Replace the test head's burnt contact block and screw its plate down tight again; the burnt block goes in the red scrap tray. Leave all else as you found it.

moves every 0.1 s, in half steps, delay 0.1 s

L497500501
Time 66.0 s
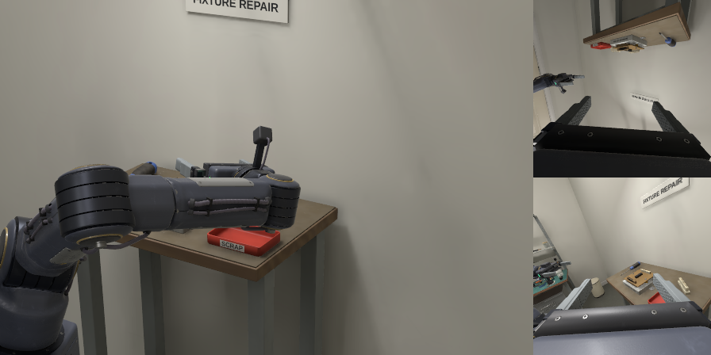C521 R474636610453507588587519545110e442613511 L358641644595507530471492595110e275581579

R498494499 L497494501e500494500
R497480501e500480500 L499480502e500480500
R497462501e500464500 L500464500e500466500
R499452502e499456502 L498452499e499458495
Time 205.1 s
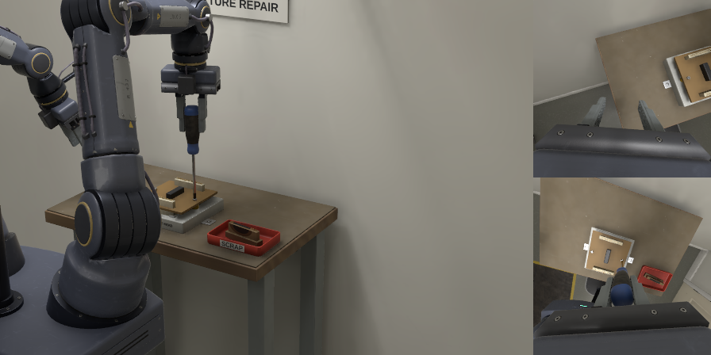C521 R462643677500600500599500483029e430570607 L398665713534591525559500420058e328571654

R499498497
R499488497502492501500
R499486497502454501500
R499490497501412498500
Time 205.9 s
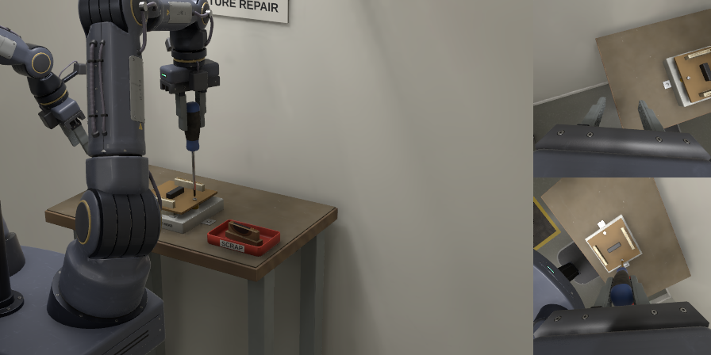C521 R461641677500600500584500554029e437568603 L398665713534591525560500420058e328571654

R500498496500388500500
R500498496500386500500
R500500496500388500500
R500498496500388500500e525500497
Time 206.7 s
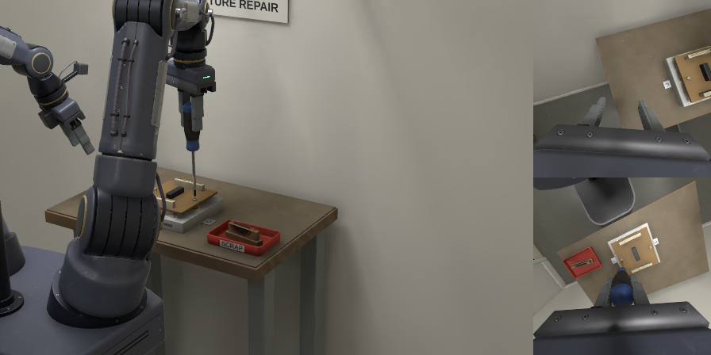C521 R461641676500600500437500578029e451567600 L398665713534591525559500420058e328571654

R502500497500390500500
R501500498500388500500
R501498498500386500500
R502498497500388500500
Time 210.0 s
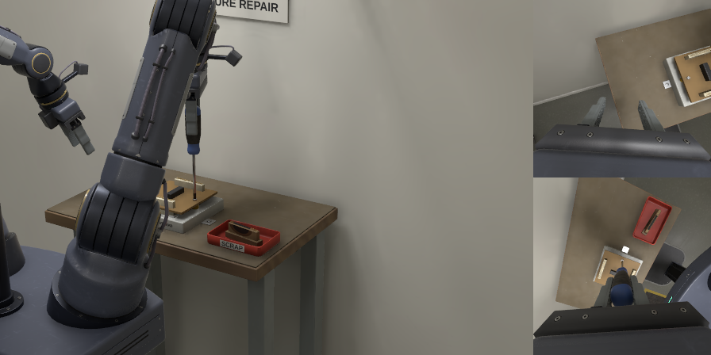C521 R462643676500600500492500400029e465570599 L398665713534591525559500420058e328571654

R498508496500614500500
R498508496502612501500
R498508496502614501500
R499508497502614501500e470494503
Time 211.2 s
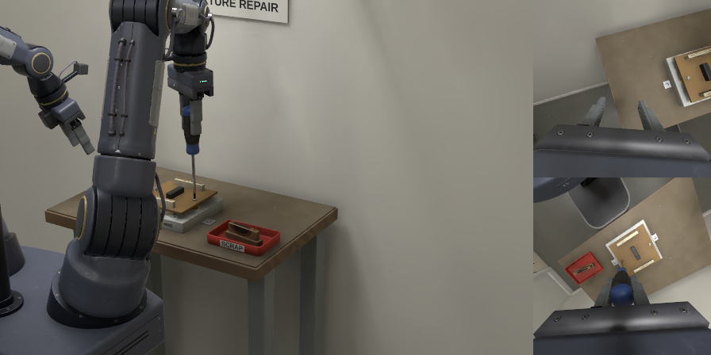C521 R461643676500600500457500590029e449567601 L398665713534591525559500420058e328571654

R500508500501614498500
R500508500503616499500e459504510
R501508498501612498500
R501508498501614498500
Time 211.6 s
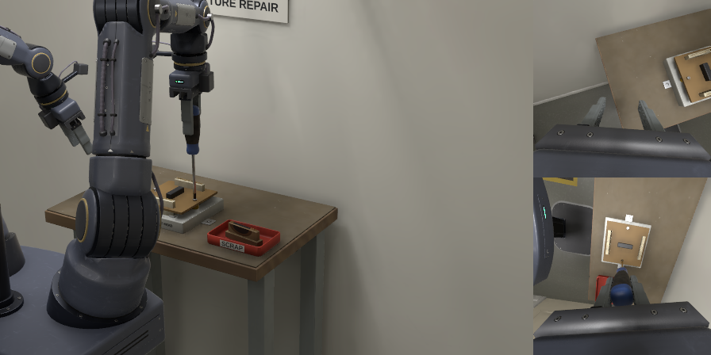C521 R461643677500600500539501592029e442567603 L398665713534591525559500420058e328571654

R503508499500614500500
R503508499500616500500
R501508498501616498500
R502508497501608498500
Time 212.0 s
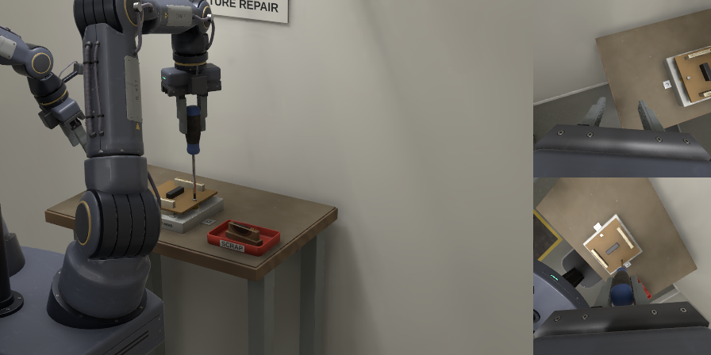C521 R462643677499600499594501533029e434569606 L398665713534591525560500420058e328571654

R502508497503568499500
R501508498500528500500
hold
hold
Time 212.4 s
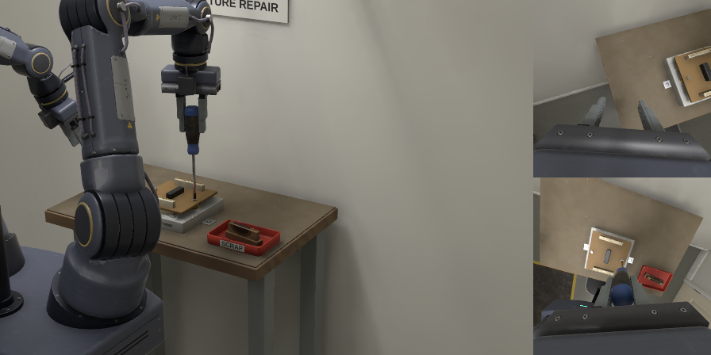C521 R462643677500600500598500483029e429570607 L398665713534591525559500420058e328571654

R500498496
R500488496502492501500
R499486497502456501500
R499490497500418500500
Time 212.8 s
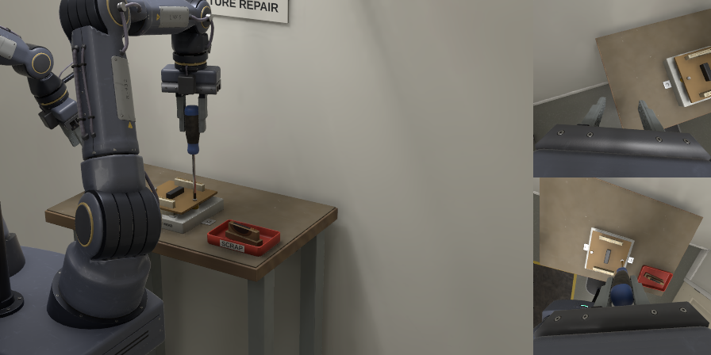C521 R462643677500600500599500484029e429570607 L398665713534591525560500420058e328571654

R499496497501398498500
R499498497502394501500
R498498496500394500500
R499498495500396500500
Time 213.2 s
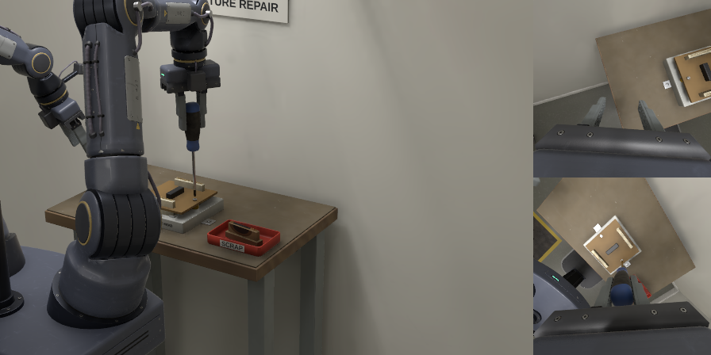C521 R461642677500600500586500551029e436568604 L398665713534591525559500420058e328571654

R499498495500394500500
R500500496500394500500
R499498497500396500500
R500498496500394500500
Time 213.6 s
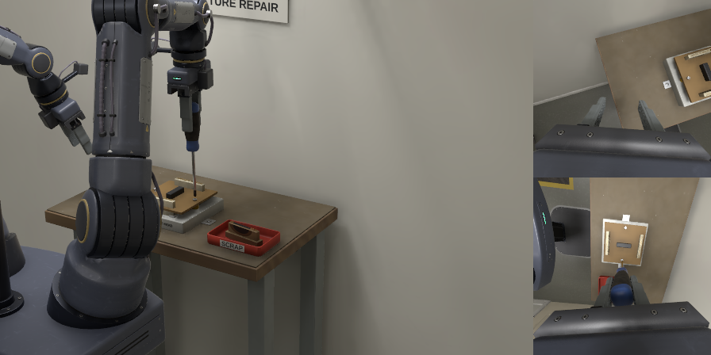C521 R461642676500600500526500596029e443567602 L398665713534591525559500420058e328571654

R500498496500396500500e524498496
R500498496500396500500
R500498496500392500500
R502498497500394500500
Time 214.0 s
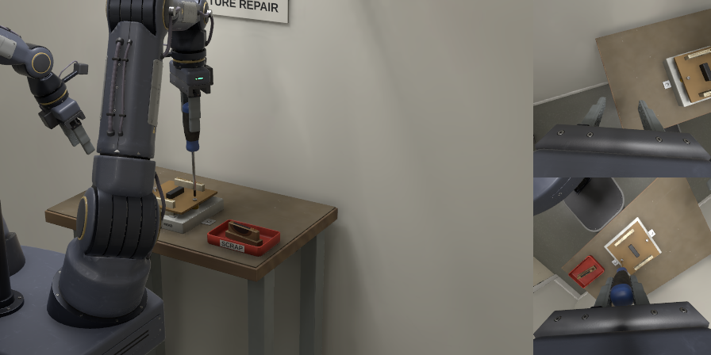C521 R461642676500600500450500587029e449567600 L398665713534591525559500420058e328571654

R502500497500396500500
R502500497500394500500
R502498497500394500500
R502498497500394500500
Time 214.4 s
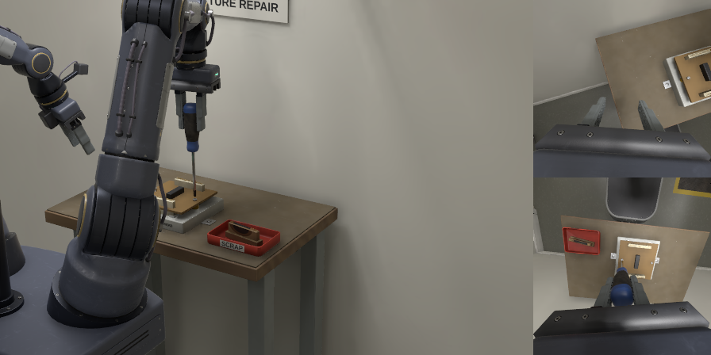C521 R462642676500600500403500526029e455567599 L398665713534591525559500420058e328571654

R501498498500394500500
R501498498500396500500
R501498498500394500500e515506502
R501498498500394500500
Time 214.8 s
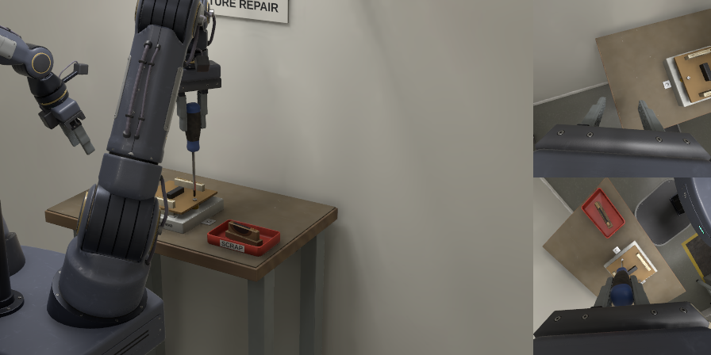C521 R462642676500600500413500450029e460568599 L398665713534591525559500420058e328571654

R501498498500396500500
R503500499500400500500
R501500498500436500500
hold
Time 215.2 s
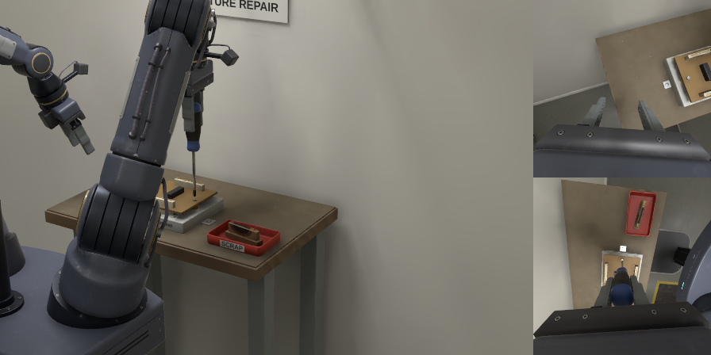C521 R462642676500600500473500404029e464569599 L398665713534591525559500420058e328571654

hold
hold
R499508497502500501500
R499518497502506501500
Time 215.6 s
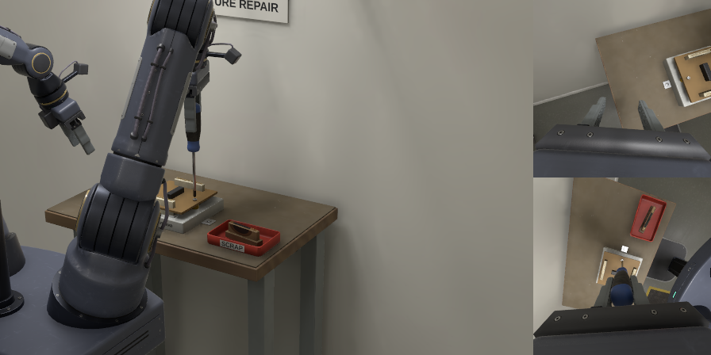C521 R462642676500600500482500402029e464570599 L398665713534591525559500420058e328571654

R501514498500542500500
R499506497500580500500
R499506497500598500500
R499506497500602500500
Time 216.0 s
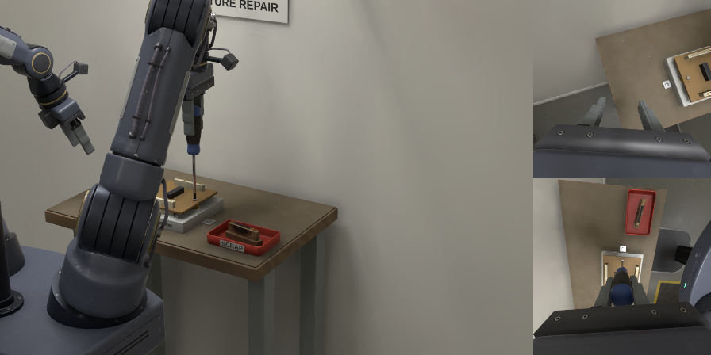C521 R462643676500600500454500411029e463569599 L398665713534591525559500420058e328571654

R499506497500604500500
R498506496500602500500
R498506496500604500500
R498506496502602501500e472494504
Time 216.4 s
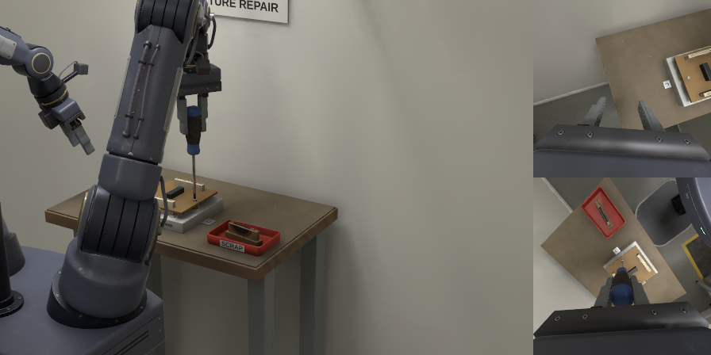C521 R462643676500600500406500467029e459568599 L398665713534591525559500420058e328571654

R499506497502604501500
R498506499500604500500
R498506499500604500500
R498506499502604501500
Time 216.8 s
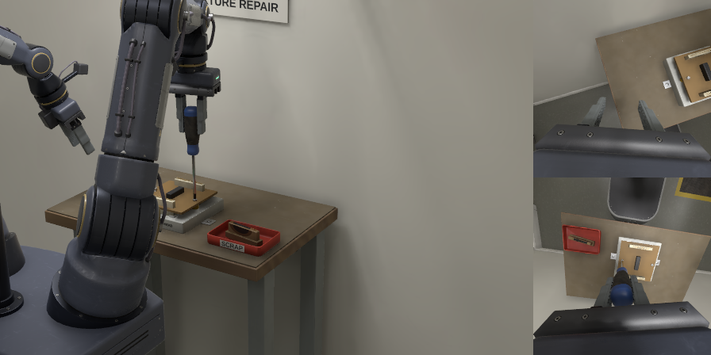C521 R462643676500600500405500531029e453567600 L398665713534591525559500420058e328571654

R498506499502604501500
R498506499502604501500
R498506499502604501500
R500506500502604501500
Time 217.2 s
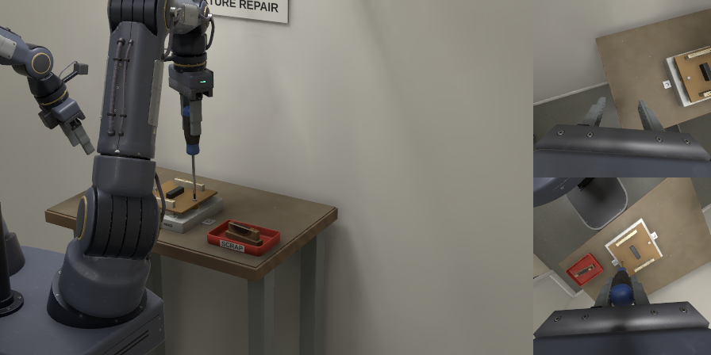C521 R461643676500600500460500592029e448567601 L398665713534591525559500420058e328571654

R499506502500606500500
R499506502500608500500e461504514
R500506500502606501500
R501506498502600501500
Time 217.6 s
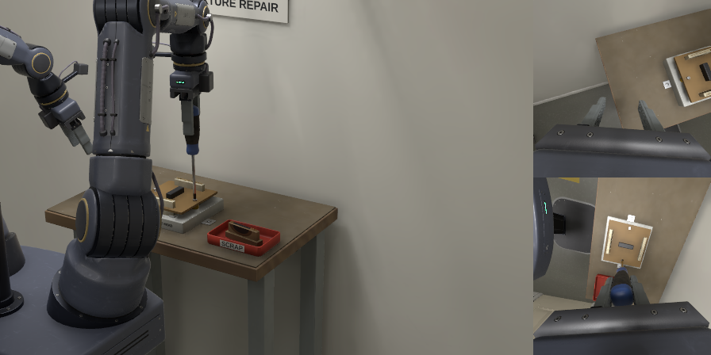C521 R461643676500600499524500597029e442567603 L398665713534591525560500420058e328571654

R501506498502566501500
hold
hold
hold
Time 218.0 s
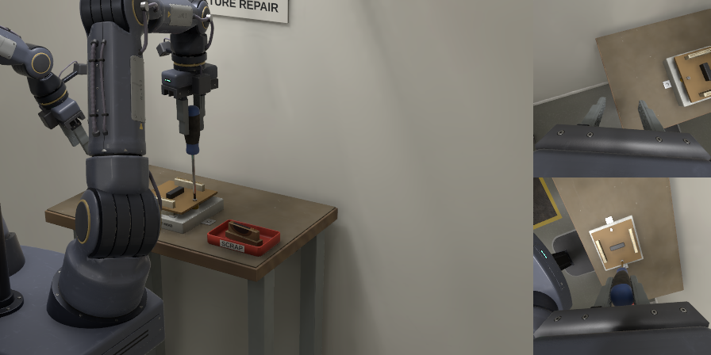C521 R461643677500600500571500571029e438568604 L398665713534591525560500420058e328571654

R499496497500496500500
R498484499500484500500
R496466500500480500500
R488456504500480500500
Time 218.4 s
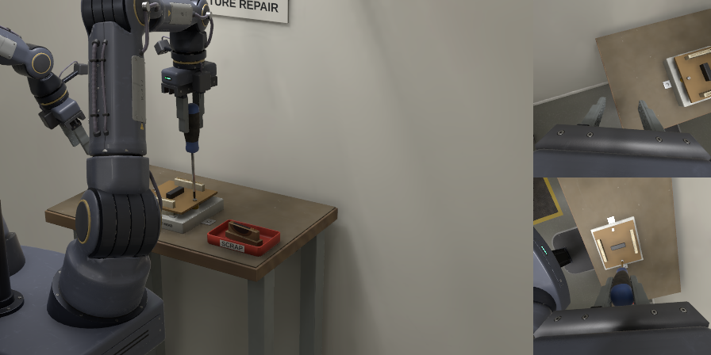C521 R461641677500600500566500575029e438567603 L398665713534591525559500420058e328571654

R457466521500474500500
R424484541500466500500
R409496550500462500500
R413502548502462501500
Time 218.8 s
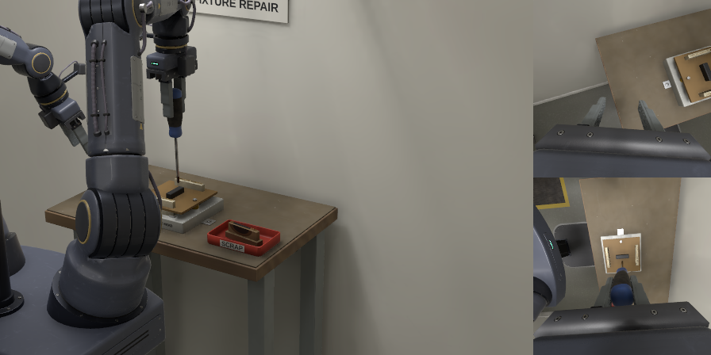C521 R450636683500600500548500587029e436569606 L398665713534591525560500420058e328571654

R439512531502470501500
R474520512502472501500
R493514500500444500500
R500504496500410500500
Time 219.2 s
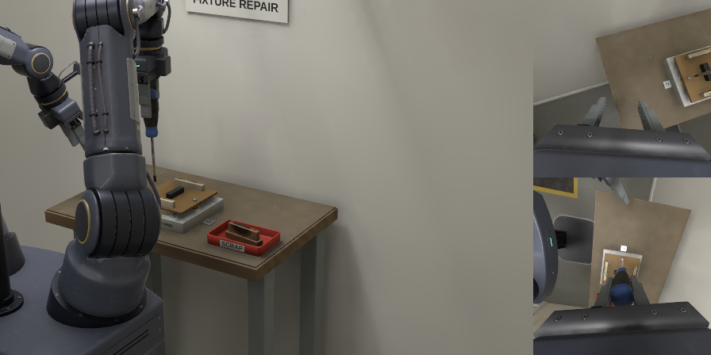C521 R439639690500600500524500597029e432572612 L398665713534591525560500420058e328571654

R500498496500394500500
R503500495500390500500
R503498495500390500500
R503498495502390501500e523500497
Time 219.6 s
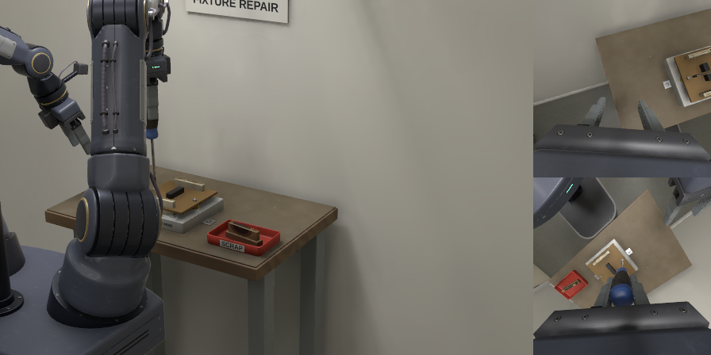C521 R439639689500600500449500586029e438572611 L398665713534591525559500420058e328571654

R500498496502390501500
R502498497500390500500
R502498497501392498500
R504498498501390498500
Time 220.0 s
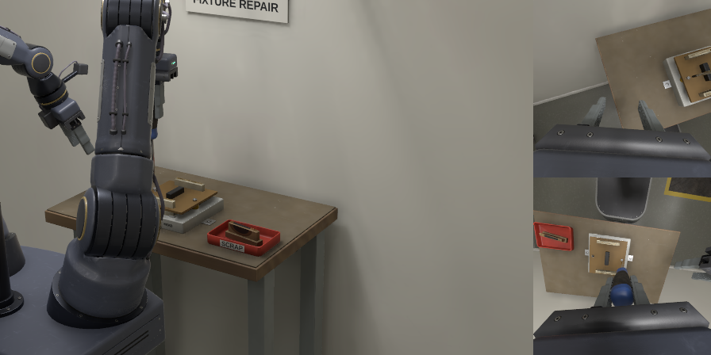C521 R439639689500600500403500523029e443572611 L398665713534591525560500420058e328571654

R502498497500390500500
R504498498500392500500
R503498499500390500500
R501498498500398500500
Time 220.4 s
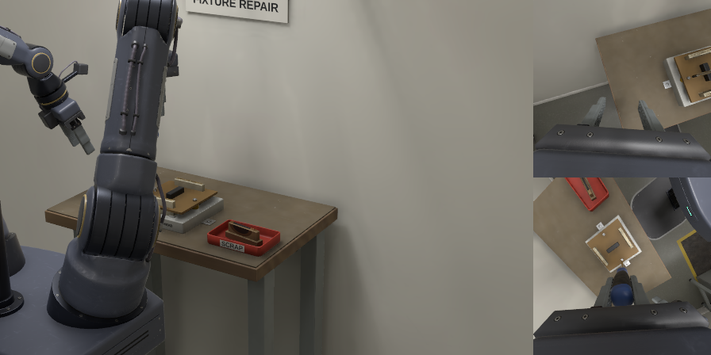C521 R440639689500600500417500444029e449572611 L398665713534591525559500420058e328571654

R499500497500434500500
hold
hold
hold
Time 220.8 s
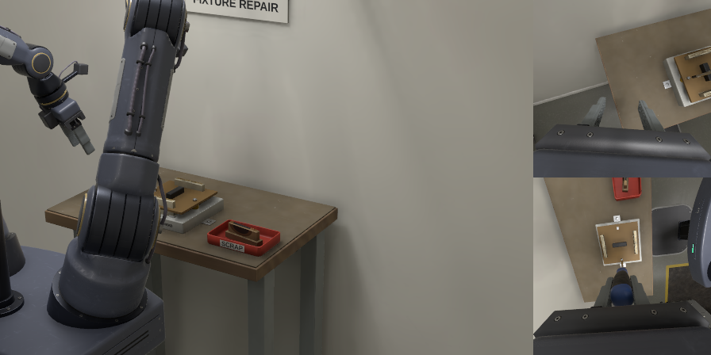C521 R440639689500600500444500417029e453573612 L398665713534591525559500420058e328571654

R502498497500530500500
R500498496500562500500
R498496496500574500500
R499498497500570500500
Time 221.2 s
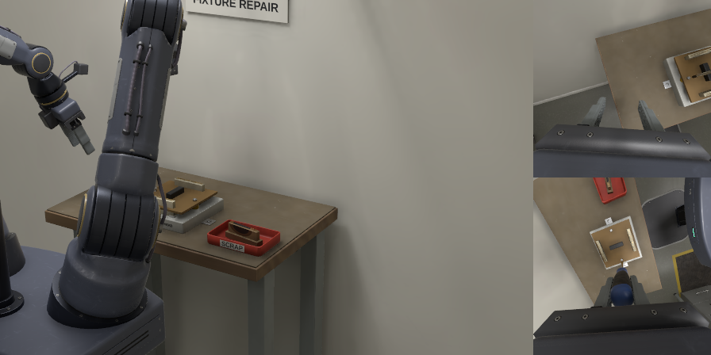C521 R440639689500600500423500436029e451573612 L398665713534591525559500420058e328571654

R501506498500550500500
R502514497500528500500
R502518497
R502518497502504501500
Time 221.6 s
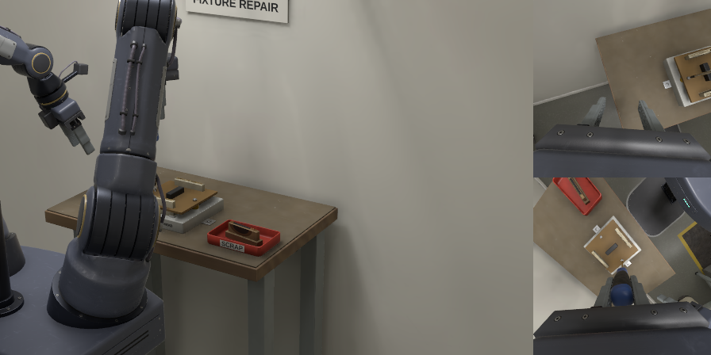C521 R440641689500600500407500464029e449573612 L398665713534591525559500420058e328571654

R502512497500514500500
R499506497500528500500
R498506499500544500500
R499506497500560500500
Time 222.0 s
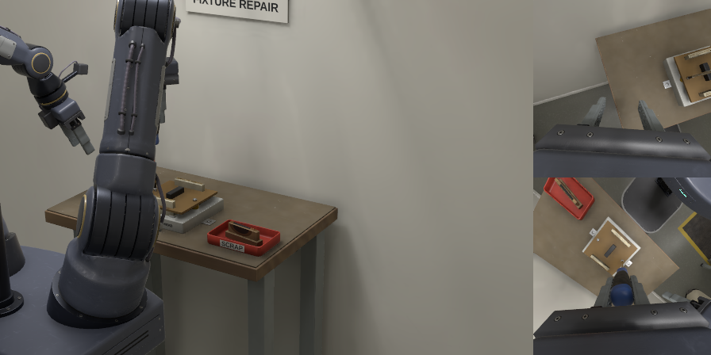C521 R440643689500600500402500478029e449573612 L398665713534591525559500420058e328571654

R499506497500582500500
R498506499500600500500e468496499
R498506499500606500500
R498506499501606498500
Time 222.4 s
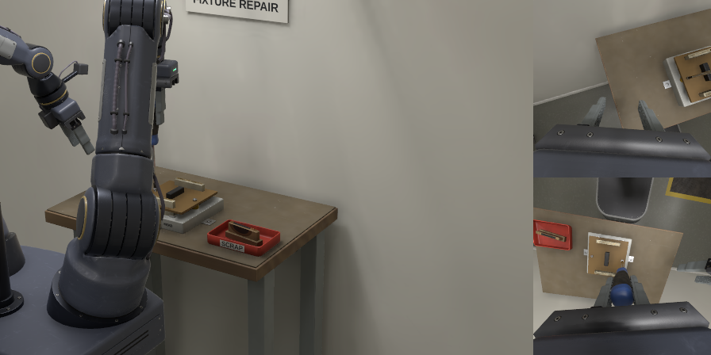C521 R439643689500600500408500540029e444572612 L398665713534591525559500420058e328571654

R498506499501606498500
R500506500500610500500
R500506500500608500500
R500506500500610500500
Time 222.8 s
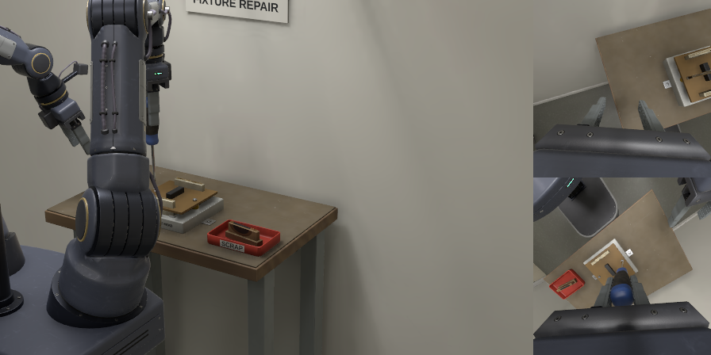C521 R439643689500600500454500589029e438572612 L398665713534591525559500420058e328571654

R500506500501608498500
R503506499501608498500
R503506499500608500500
R503506499500606500500e462512505
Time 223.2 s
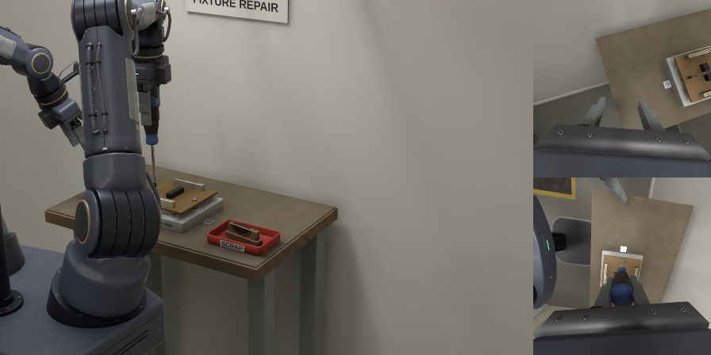C521 R439643690499600500541500591029e432573613 L398665713534591525559500420058e328571654

R503506499501608498500
R501506498501606498500 L499498497
R504506498500608500500
R504506498500600500500
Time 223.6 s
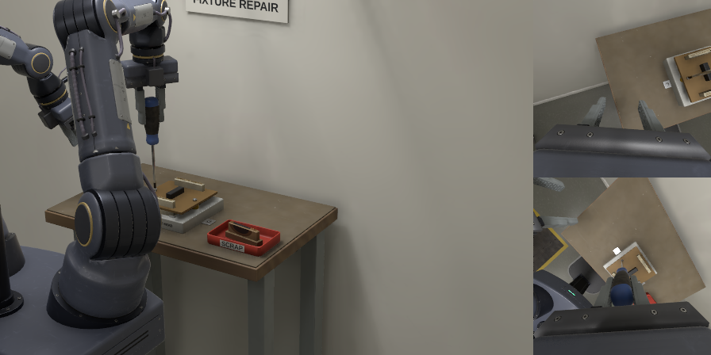C521 R439643690500600500594500535029e425575614 L398665713534591525560500420058e328571654

R501506498500562500500
R499506497499524497500
hold
R502506497500500500500
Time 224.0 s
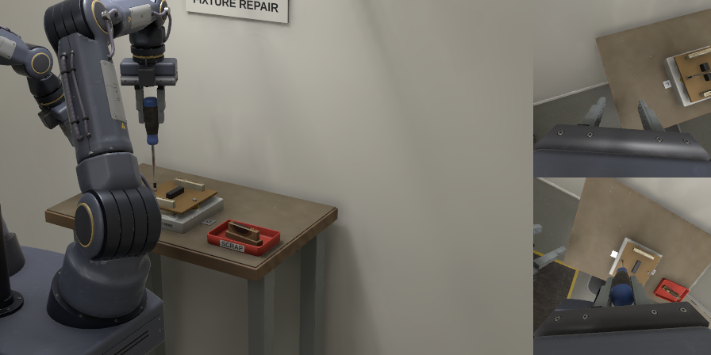C521 R439643691500600500600500497029e421576615 L398665713534591525560500420058e328571654

R502504497
R502494497
R502486497500492500500
R500484496500454500500
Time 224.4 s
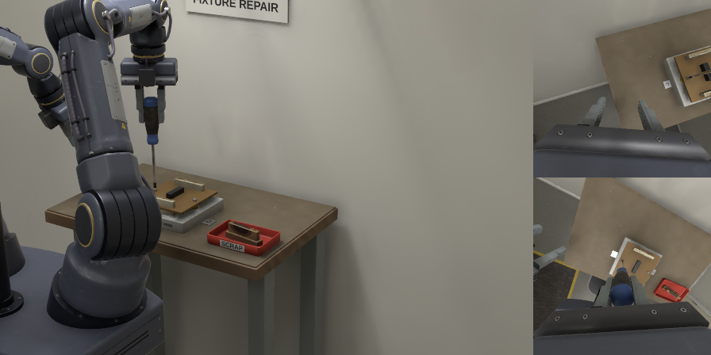C521 R440642691500600500600500498029e421576615 L398665713534591525559500420058e328571654

R498490496500412500500
R498496496500392500500
R499498497502386501500
R499500495502386501500
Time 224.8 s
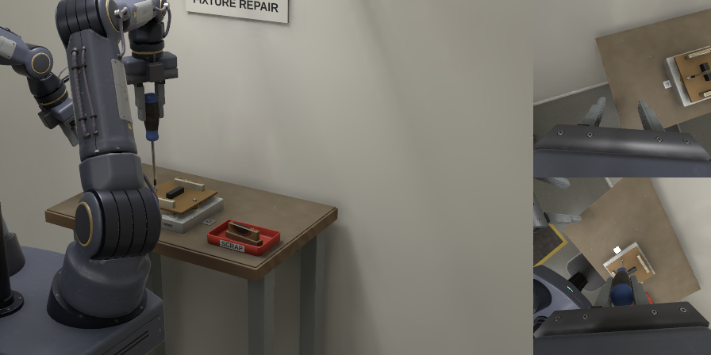C521 R439641690500600500581500558029e425575613 L398665713534591525559500420058e328571654

R499498495500390500500
R499498495500388500500
R500498496500388500500
R501498494500386500500e525496497
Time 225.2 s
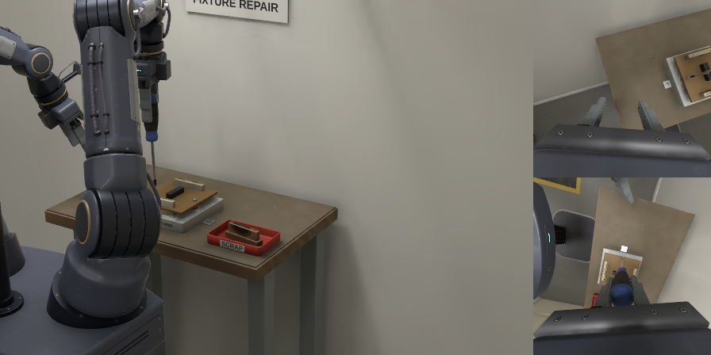C521 R439641690500600500522500597029e433573612 L398665713534591525559500420058e328571654

R501498494500388500500
R501498494500388500500
R503498495500386500500
R503498495500386500500
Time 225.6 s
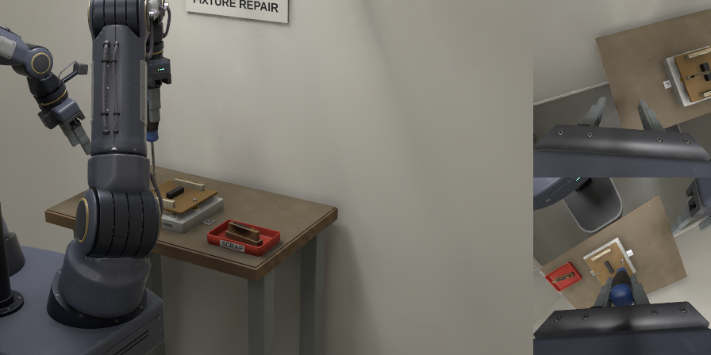C521 R439641689500600500434500575029e438572611 L398665713534591525559500420058e328571654

R502498497500388500500
R502498497500388500500
R504498498500384500500
R505498496500388500500
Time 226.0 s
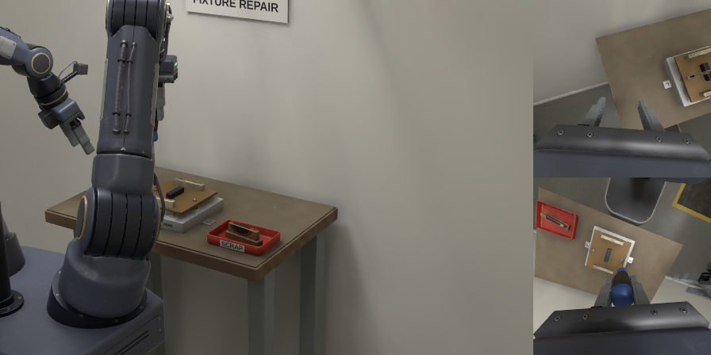C521 R440641689500600500400500502029e445572611 L398665713534591525559500420058e328571654

R504498498500388500500
R501500498500388500500
R503500499500386500500
R503498499502386501500e519506504
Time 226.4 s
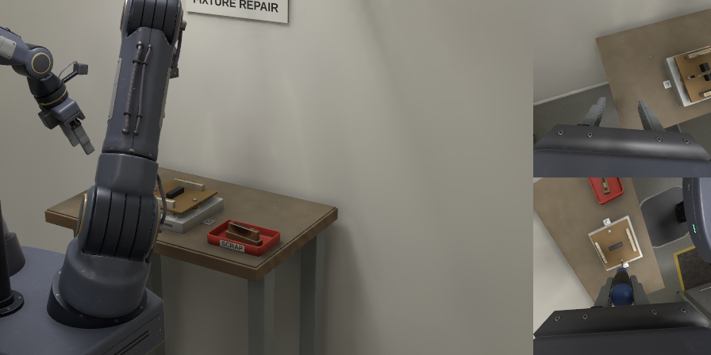C521 R440641689500600500432500426029e451573612 L398665713534591525559500420058e328571654

R501498498502390501500
R500498500501388498500
R500498500501386498500
R500498500500388500500
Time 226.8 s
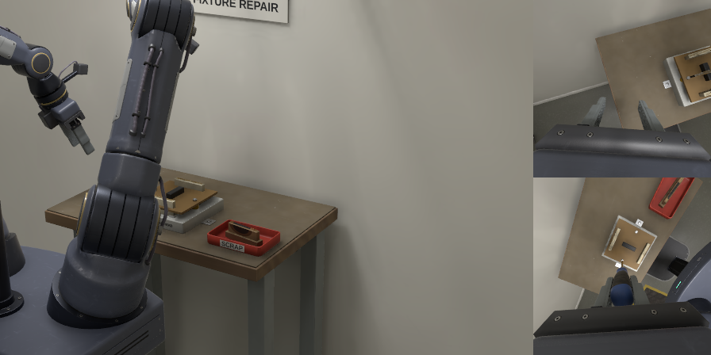C521 R440641690500600500508500400029e456575613 L398665713534591525559500420058e328571654

R500498500500386500500
R498498499500388500500
R498498499500388500500
R498498499500388500500
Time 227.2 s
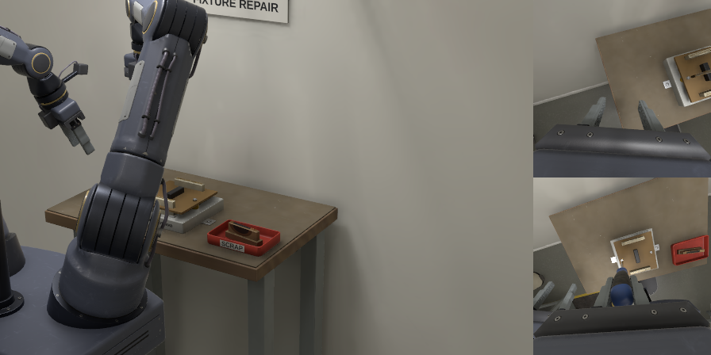C521 R440641690500600500580500440029e461577614 L398665713534591525559500420058e328571654

R499498497500396500500
R499498497500436500500
R499498497500476500500
hold
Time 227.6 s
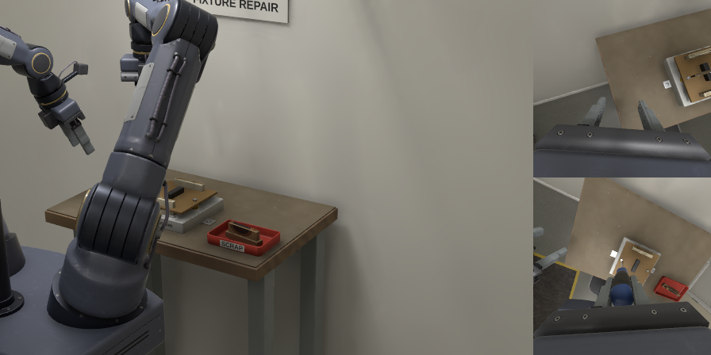C521 R440641690500600500600500496029e464579616 L398665713534591525559500420058e328571654

hold
R500512496502500501500
R500522496502506501500
R502516497500546500500
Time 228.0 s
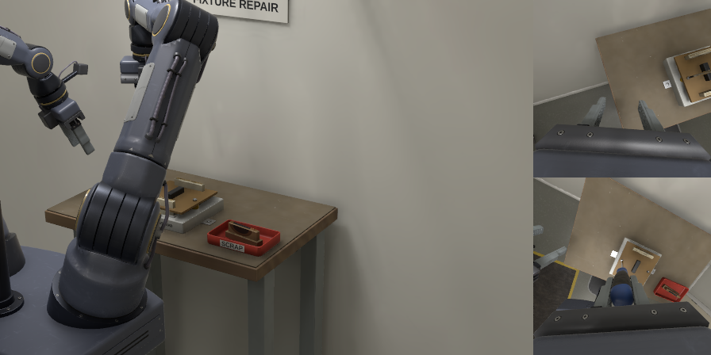C521 R440642690500600500600500497029e465579616 L398665713534591525559500420058e328571654

R502508497499588502500
R502508497499610502500
R502508497500614500500
R500508496498614499500
